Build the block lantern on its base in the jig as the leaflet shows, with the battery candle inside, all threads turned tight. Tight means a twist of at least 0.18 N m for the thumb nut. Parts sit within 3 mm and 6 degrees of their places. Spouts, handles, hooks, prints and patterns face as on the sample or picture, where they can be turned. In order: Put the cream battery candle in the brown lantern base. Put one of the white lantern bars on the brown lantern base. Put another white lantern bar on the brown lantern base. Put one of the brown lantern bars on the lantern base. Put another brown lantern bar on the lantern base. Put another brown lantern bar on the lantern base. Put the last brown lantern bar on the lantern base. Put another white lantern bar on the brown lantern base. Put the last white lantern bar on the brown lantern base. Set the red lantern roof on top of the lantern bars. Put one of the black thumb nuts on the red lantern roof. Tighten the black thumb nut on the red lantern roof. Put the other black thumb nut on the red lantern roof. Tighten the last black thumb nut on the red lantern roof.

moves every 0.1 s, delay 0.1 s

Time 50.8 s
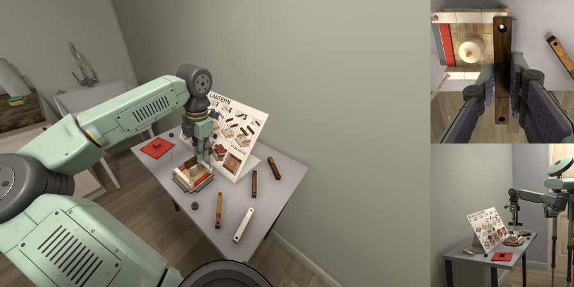C540 R488592344500600499571499429015e427552282 E509539

R500503500
R499503501
R499507501
R500512500
R500522500
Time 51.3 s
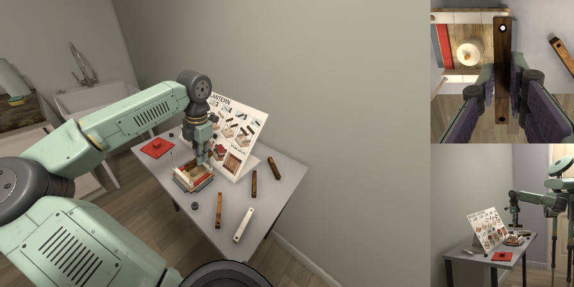C540 R487596345500600499571499429015e426554282 E509539

R500531500
R500534500
R500530500
R500521500
R500513500
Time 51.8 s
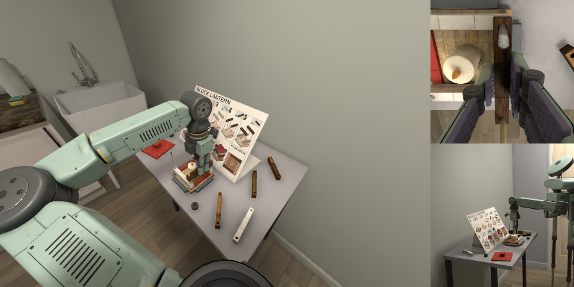C540 R487610344500600499571500429015e424560282 E509539

R500507500
hold
hold
hold
R500501500500500501510
